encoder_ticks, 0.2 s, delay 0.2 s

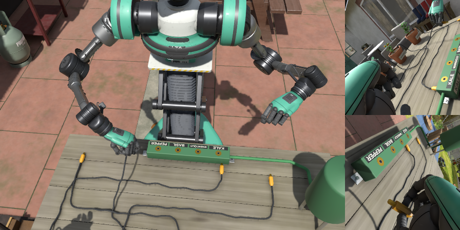R joints 37 48 -32 106 -97 69 109, 527 -153 105, 34 6 -94, -11 99 3, 3, tips 18 34 105, 18 58 107, 6 45 63, -10 42 56, -22 41 51. L joints -10 30 45 123 94 -87 -49, 402 347 196, 28 -30 -91, -60 68 -41, 18, tips 17 -24 106, 17 -70 108, 6 -43 74, -10 -40 66, -21 -39 60. Torso joints 280. Base. Camera 1066 112 1035, -62 -10 -78, -11 99 -4
2465,2594,1679,3249,945,2835,3289,3,18,34,105,18,58,107,6,45,63,-10,42,56,-22,41,51,1931,2394,2562,3447,3122,1054,1488,18,17,-24,106,17,-70,108,6,-43,74,-10,-40,66,-21,-39,60,280,0,0,2048

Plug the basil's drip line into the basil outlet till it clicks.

2421,2560,1669,3409,793,2723,3323,0,20,49,98,22,43,98,7,44,63,-10,43,56,-21,41,51,1932,2393,2564,3448,3123,1053,1489,18,17,-24,106,17,-70,108,6,-44,74,-10,-41,66,-21,-39,59,279,0,0,2048
